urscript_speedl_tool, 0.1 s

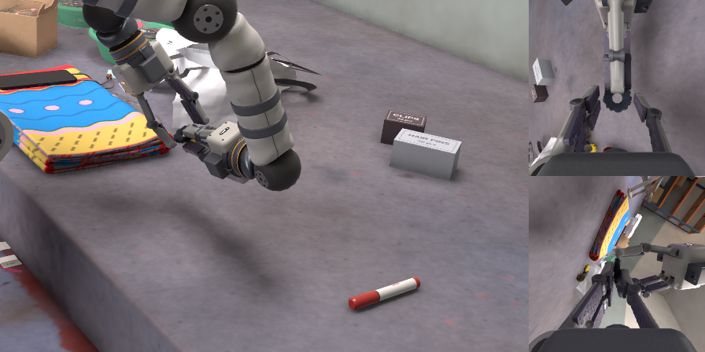R -60 548 1350, -57 17 80, -48 -86 -15, 11. L -85 539 1374, 58 81 3, -66 50 -56, 55. Camera 682, 4 41 91, 99 -10 0

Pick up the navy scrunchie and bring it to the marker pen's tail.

speedl(in_tool([0.000, 0.000, 0.000, 0.00, 0.00, 0.00]), a=5) # right
rq_move(238) # right
speedl(in_tool([0.000, -0.004, -0.042, -0.06, -0.04, -0.05]), a=5) # left
rq_move(137) # left
